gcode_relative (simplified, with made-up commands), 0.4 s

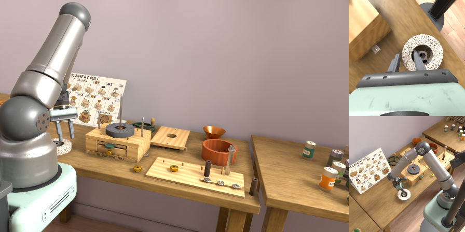R 416 140 49, -23 -31 -92, -81 59 0, 37. Base. Camera -475 -470 499, 94 16 -30, 20 -98 10

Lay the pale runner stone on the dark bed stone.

G91 G1 X0.0 Y-0.1 Z-19.3 A-0.2 B0.2 C0.0 S36.8
